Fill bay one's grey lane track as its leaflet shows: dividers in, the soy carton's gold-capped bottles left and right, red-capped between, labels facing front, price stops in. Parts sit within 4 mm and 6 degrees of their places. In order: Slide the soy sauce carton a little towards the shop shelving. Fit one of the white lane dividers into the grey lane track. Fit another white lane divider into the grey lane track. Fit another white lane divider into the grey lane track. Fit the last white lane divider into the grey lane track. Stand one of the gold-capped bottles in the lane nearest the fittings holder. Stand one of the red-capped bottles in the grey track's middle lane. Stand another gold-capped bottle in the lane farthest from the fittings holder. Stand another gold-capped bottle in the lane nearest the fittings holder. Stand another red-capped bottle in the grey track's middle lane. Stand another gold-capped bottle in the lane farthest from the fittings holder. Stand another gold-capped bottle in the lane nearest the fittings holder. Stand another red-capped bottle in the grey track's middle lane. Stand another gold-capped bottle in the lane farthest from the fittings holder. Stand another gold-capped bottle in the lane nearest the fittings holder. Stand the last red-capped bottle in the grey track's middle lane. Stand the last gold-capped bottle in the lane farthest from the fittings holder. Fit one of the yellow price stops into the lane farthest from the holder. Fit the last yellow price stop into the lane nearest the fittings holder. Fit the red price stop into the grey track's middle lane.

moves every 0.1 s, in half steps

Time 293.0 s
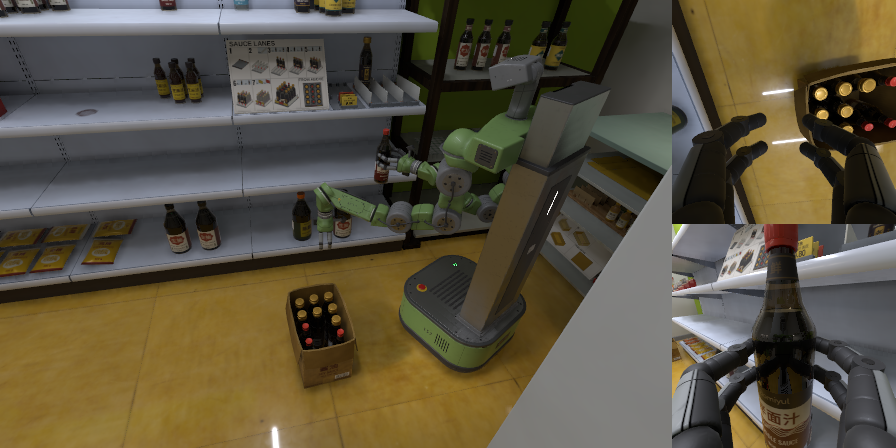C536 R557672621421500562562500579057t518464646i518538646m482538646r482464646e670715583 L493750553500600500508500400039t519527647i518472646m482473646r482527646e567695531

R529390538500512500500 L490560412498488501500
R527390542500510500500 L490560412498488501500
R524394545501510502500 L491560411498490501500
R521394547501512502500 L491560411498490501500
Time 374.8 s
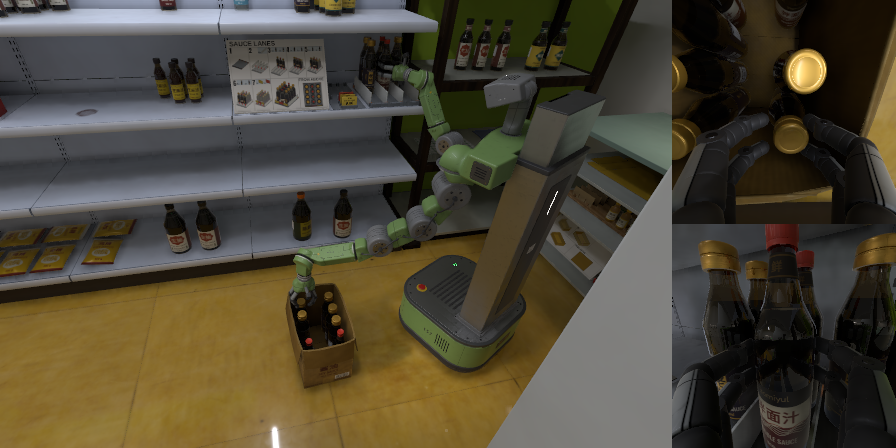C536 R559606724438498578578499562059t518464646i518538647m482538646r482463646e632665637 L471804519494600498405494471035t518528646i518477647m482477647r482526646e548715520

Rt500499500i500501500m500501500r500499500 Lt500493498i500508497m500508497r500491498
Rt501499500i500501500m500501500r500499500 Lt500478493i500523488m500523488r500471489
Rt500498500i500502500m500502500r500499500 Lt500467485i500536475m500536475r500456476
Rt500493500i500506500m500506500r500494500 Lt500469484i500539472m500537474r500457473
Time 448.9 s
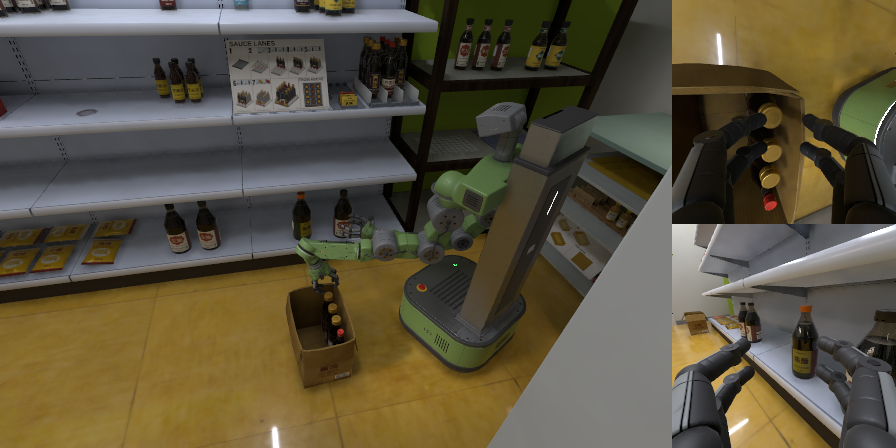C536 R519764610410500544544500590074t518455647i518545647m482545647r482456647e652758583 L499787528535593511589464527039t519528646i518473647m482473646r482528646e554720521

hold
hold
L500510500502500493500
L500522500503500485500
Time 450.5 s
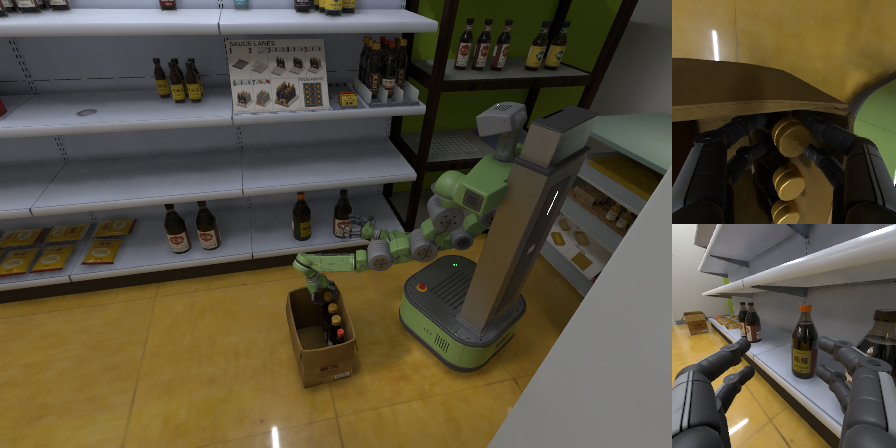C536 R519764610410500545545500590074t518455647i518545647m482545647r482456647e652757583 L497806528534594510589465528040t519528646i518473647m482473646r482528646e552735521

L496492498490500535500t499499500r500499500
L496492498490500532500
L497494500492500525500
L497496500494500518500
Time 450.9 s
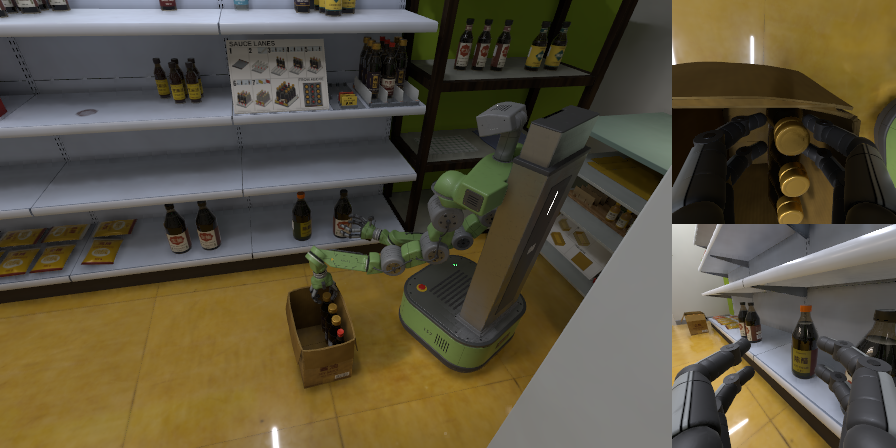C536 R519764610410500545545500590074t518455647i518545647m482545647r482456647e652757583 L495804528512599504595487529039t518528646i518473647m482473646r482528647e565742522

L499498498496500511500t500499500
Lr500498500
hold
Lt501499500
hold
Li500503500m500502500
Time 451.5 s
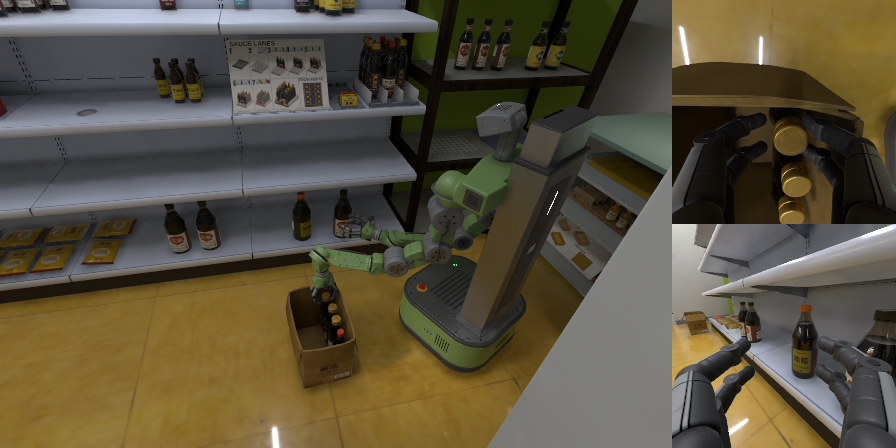C536 R519764610410500545545500590074t518455647i518545647m482545647r482456647e652757583 L495804527507600502595492530038t519527647i518473647m482473646r482527647e567743522

Li500509500m500508500r500500501
Lt500501500i500512500m500511500r500501500
Li500511500m500511500
Lt499492499i500508497m500507498r500488497
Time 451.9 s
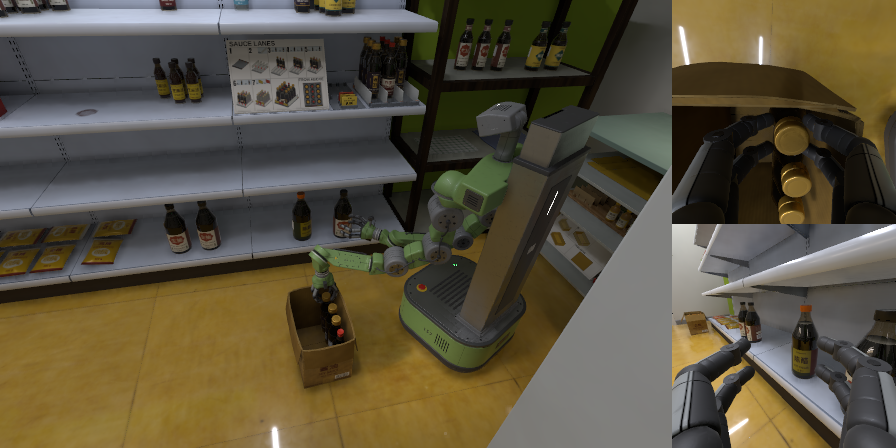C536 R519764610410500545545500590074t518455647i518545647m482545647r482456647e652757583 L495804527508600502595492530029t519528647i518483647m482482646r482528647e567743522

Lt499477492i500524487m500523488r500468487
Lt500466484i500536474m500536475r500454474
Lt500469483i500538472m500538473r500456473
L500494500t500472485r500458475
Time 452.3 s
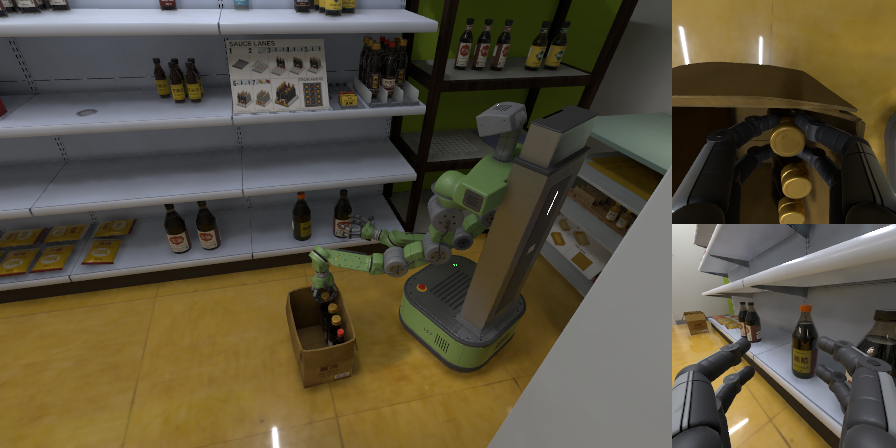C536 R519764610410500545545500590074t518455647i518545647m482545647r482456647e652757583 L495805527507600502595492530014t520518644i518488644m482487644r482520644e567743522

L503484500i500538472
L503472500t499474486
L503452503500500503500
L508434504501502504500
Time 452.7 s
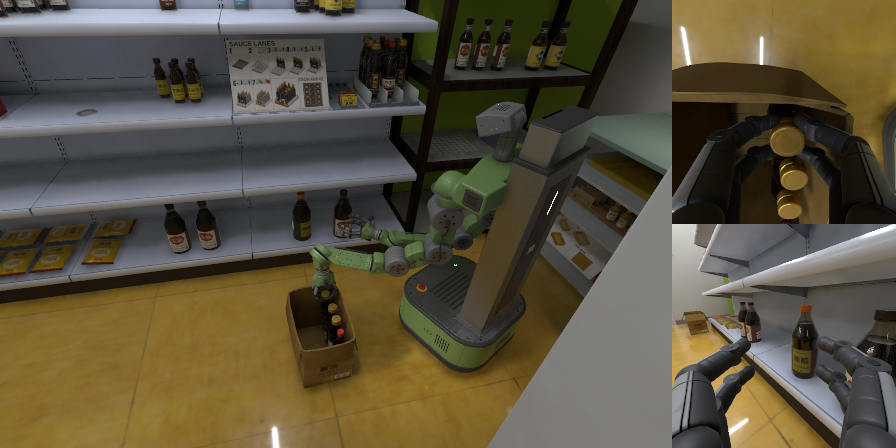C536 R519764610410500545545500590074t518455647i518545647m482545647r482456647e652757583 L495801528506600502595493530014t520517644i518488644m482487644r482519644e568742522

L515412506499500508500
L519400505498500510500
L514392504498500507500
L507390502
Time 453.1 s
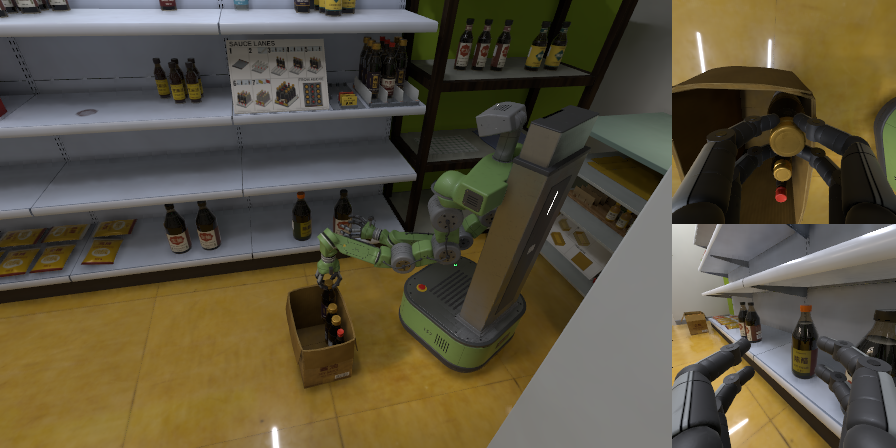C536 R519764610410500545545500590074t518455647i518545647m482545647r482456647e652757583 L499782529500600500596500529013t520517644i518488644m482487644r482519644e573737523

L501386502500500500500
L500388500
L500400500
L502416499
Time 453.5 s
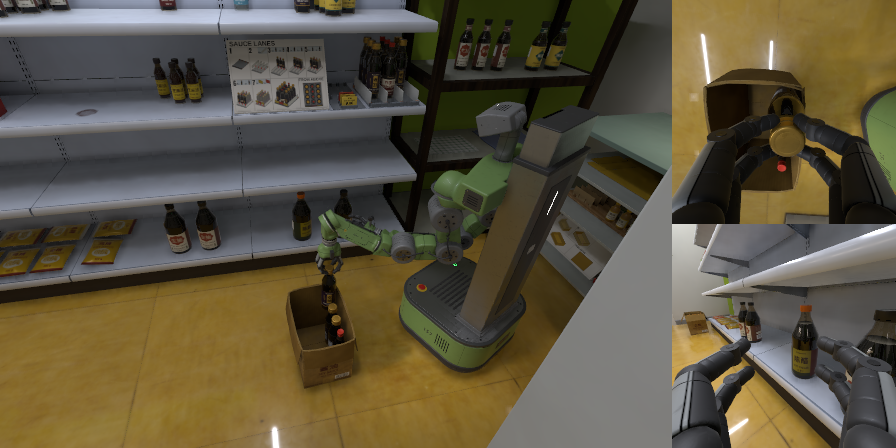C536 R519764610410500545545500590074t518455647i518545647m482545647r482456647e652757583 L499761529499600500596500529013t520517644i518488644m482487644r482519644e572723523

L502440499
L500460500
L500478500t498475487m501538473
hold
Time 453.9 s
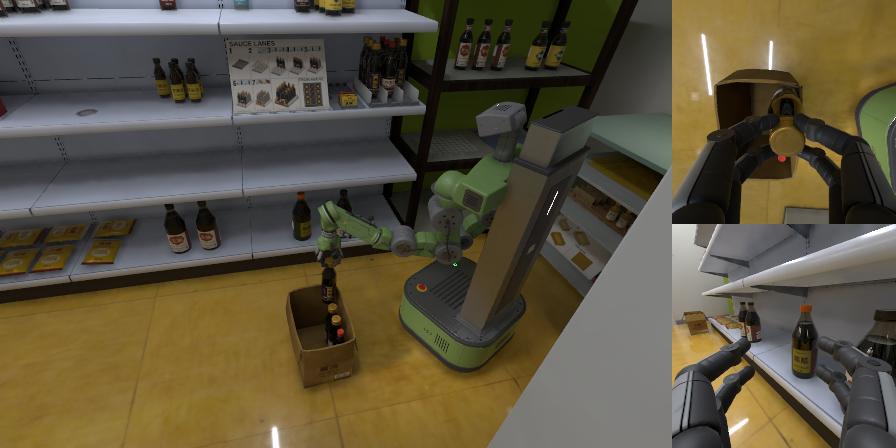C536 R519764610410500545545500590074t518455647i518545647m482545647r482456647e652757583 L499753529500600500596500529013t520517644i518488644m482487644r482519644e571716523

hold
hold
R502496499 L502490499
R502486499e500492500 L502480499e497486500
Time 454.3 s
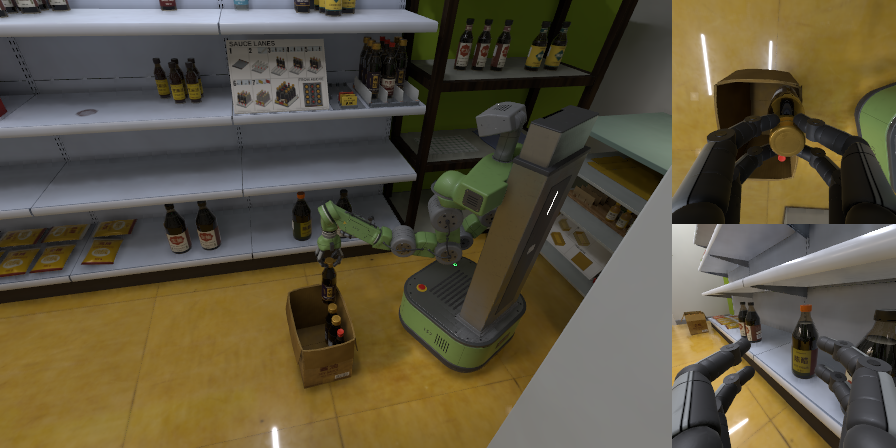C536 R519764610410500545545500590074t518455647i518545647m482545647r482456647e652757583 L499753529500600500596500529014t520517644i518488644m482487644r482519644e571716523

R501470502e500478500 L502464499e497470500
R501454502e498464501 L503450500e497456500
R502444499e500456500 L501440502i501539471m501538473r501459475e496450501
R502446499e500454500 L501442502e496450501
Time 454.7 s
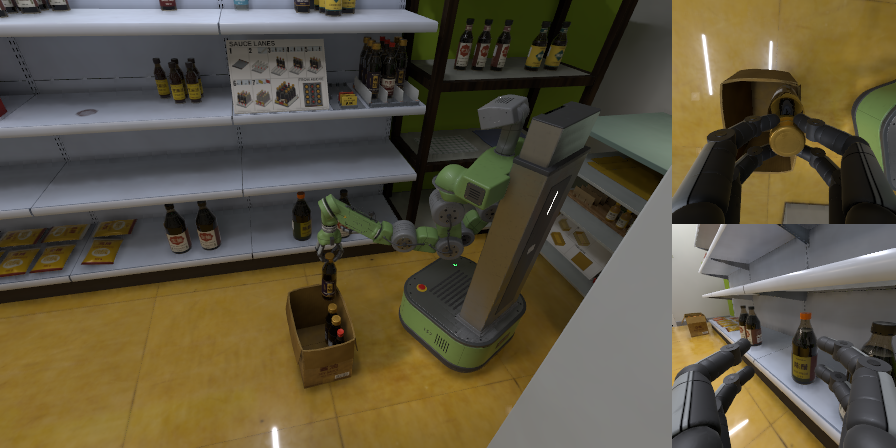C536 R519755610410500544544500590074t518455647i518545647m482545647r482456647e652750583 L499744529500600500596500529014t520517644i518488644m482487644r482519644e571709523

R501452502e498454501 L502446499e497452500
R501454502e500454500 L502448499i501538472m501538473r501459475e497452500
R502452499e500454500 L502446499i501539471m501538473r501459475e497452500
R502454499e500454500 L503448500e497452500
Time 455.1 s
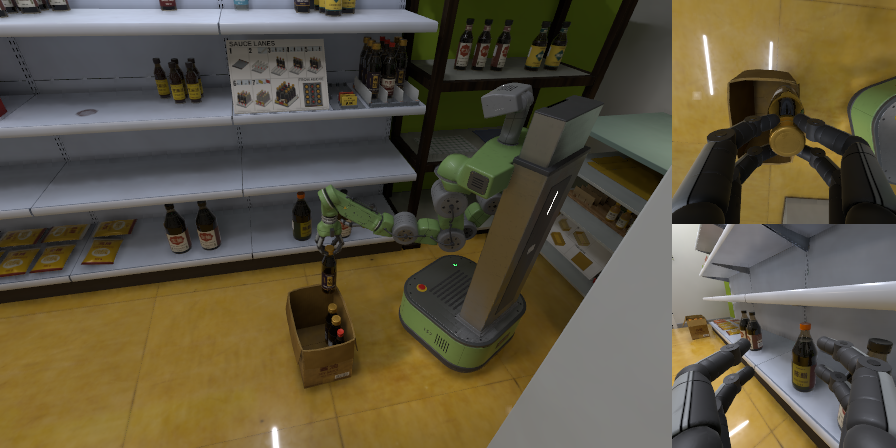C536 R519745610410500544544500590074t518455647i518545647m482545647r482456647e652741583 L498734529500600500596500529013t520517644i518488644m482487644r482519644e570699523

R503460500e500454500 L503454500e500454500
R503472500e498460501 L503466500e500462500
R503486500
Li501538472m501538473r501459475
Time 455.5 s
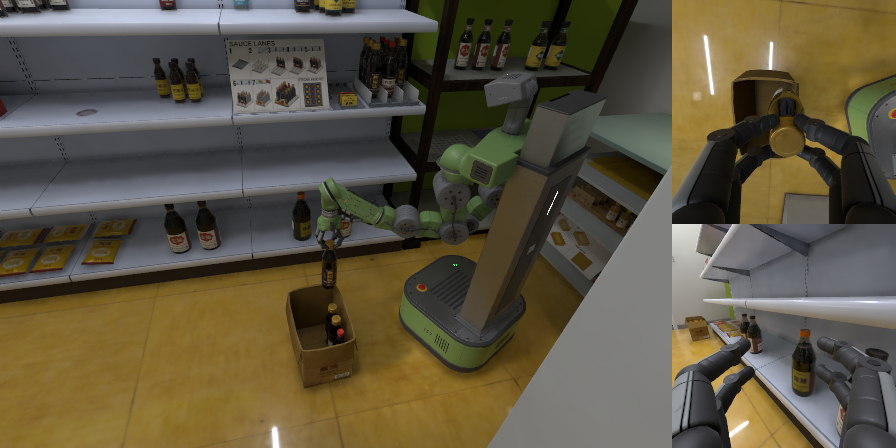C536 R519740610410500545545500590074t518455647i518545647m482545647r482456647e652733583 L499728529500600500596500529013t520517644i518488644m482487644r482519644e571692523

Li501539471m501538472r501459475
Li501539471m501538472r501459475
Li501539471m501538472r501459475
Li501539471m501538472r501459475
L501492502i501539471m501538472r501459475
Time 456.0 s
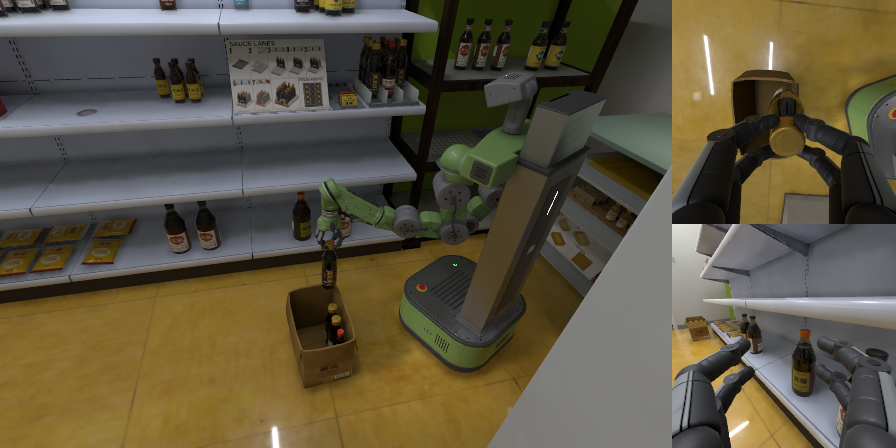C536 R519740610410500545545500590074t518455647i518545647m482545647r482456647e652733583 L499728529500600500596500529013t520517644i518488644m482487644r482519644e571693523

L499492511500504500500i501539471m501538472r501459475
L498492525500508500500i501539471m501538472r501459475
L495492548500514500500t498476488i501539471m501538473r501459476
L492492569501520502500i501539471m501538473r501459476
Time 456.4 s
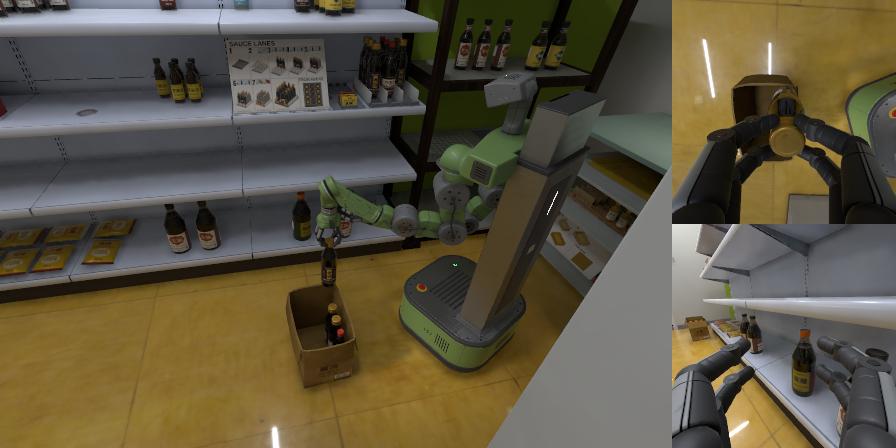C536 R519740610410500545545500590074t518455647i518545647m482545647r482456647e652733583 L498728532500600500597500525013t520517644i518488644m482487644r482519644e569692525

L490492589501526502500i501539470m501538472r501459475
L488492601501532502500i501539470m501538472r501459475
L490490607500534500500i501539470m501538472r502459475
L494490609502534499500i501539471m501538473r502459476
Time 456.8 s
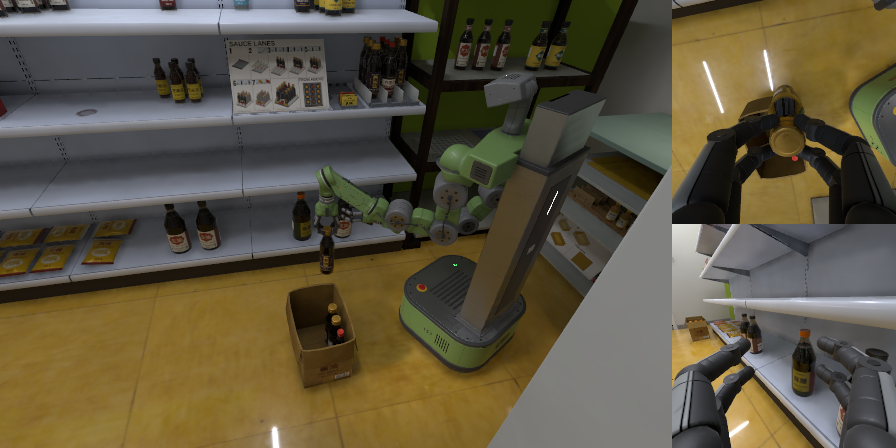C536 R519740610410500545545500590074t518455647i518545647m482545647r482456647e652733583 L495729552500600500600500505014t520518644i518488644m482487644r482519644e564691533

L498490608503534500500i501539470m501538472r502459475e479484546
L501490608501536502500i501539470m502538472r502459475e483476548
Re498498501 L504490608501536502500i502539471m502538473r502459476e485470551
L507490609501538502500i502539470m502538472r502459475e485478551
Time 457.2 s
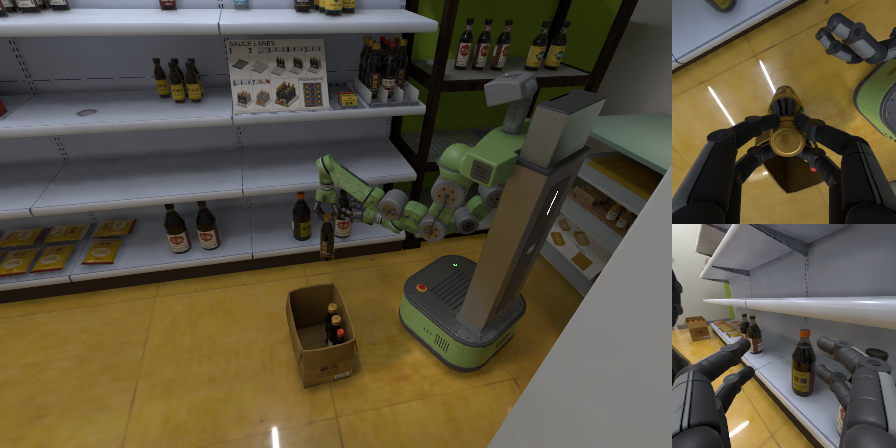C536 R519740610410500545545500590074t518455647i518545647m482545647r482456647e652733583 L495728578501600499597499476014t520518644i518488644m482487644r482519644e560686544

L511492608501538502500i502539470m502538472r502459475e485486554
L515490607501538502500i502539471m502538472r502459475e486486556
L521490604503538500500i502539470m502538472r502459475
L523490600503536500500i502539471m502538473r502459476
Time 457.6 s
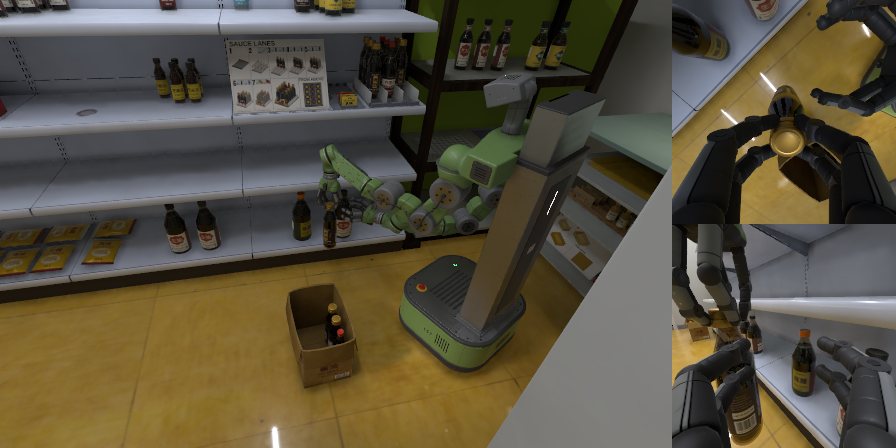C536 R519740610410500545545500590074t518455647i518545647m482545647r482456647e652734583 L497728601501600499587499450014t520518644i518488644m482487644r482519644e557683556

L521490589501532502500i502539470m502538472r502459475
L519490573501528502500i502539471m502538473r502459476
L515490550503520500500i502539470m502538472r502459475
L510490528503512500500i502539470m502538472r502459475
